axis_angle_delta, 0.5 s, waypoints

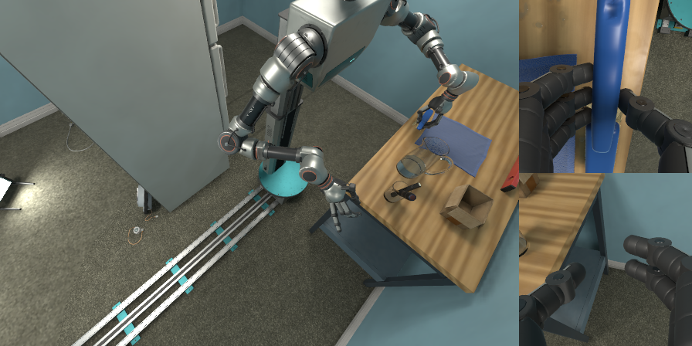R 518 -331 1098, 84 26 -48, 30 -95 0, 34, tips 0 -27 145, 23 24 146, 0 25 146, -23 102 129. L 507 380 1016, 1 -20 -98, -100 -4 0, 16, tips 0 17 145, 23 -17 146, 0 -17 147, -23 -16 147. Base. Camera 449 -791 1855, -32 35 -88, 69 72 3

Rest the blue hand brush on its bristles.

right position: 0.0 0.0 0.0; gripper: 3.4; thumb: 0.0 0.0 0.0; index: 0.0 0.0 0.0; middle: 0.0 0.0 0.0; ring: 0.0 0.0 0.0
left position: 17.8 8.3 1.9; rotation: 0.35 -0.67 0.65 3.1; gripper: 0.2; thumb: 0.0 -2.3 -1.1; index: 0.0 1.1 -0.4; middle: 0.0 1.3 -0.5; ring: 0.0 1.2 -0.5
base: 0.0 0.0 0.0
